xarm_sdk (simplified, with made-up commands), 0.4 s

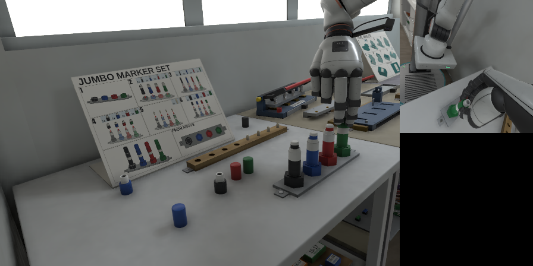R 505 -25 959, 0 1 -100, -65 76 0, 16, tips 22 48 176, 34 85 178, 9 85 177, -15 61 79, -31 59 72. Base. Camera 60 553 1167, 87 -37 -32, -42 -90 -10
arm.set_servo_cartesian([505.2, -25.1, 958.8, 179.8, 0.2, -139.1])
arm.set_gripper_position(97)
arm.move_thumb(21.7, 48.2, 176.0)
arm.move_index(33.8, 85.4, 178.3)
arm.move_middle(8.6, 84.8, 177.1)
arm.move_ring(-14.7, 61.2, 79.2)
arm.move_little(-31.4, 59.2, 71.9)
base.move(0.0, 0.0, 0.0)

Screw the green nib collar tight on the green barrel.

arm.set_servo_cartesian([505.5, -25.1, 958.0, 179.9, 0.4, -138.9])
arm.set_gripper_position(176)
arm.move_thumb(21.3, 41.4, 176.3)
arm.move_index(33.2, 93.1, 178.5)
arm.move_middle(8.6, 91.9, 177.4)
arm.move_ring(-14.7, 59.2, 84.2)
arm.move_little(-30.4, 57.2, 76.9)
base.move(0.1, 0.1, 0.0)
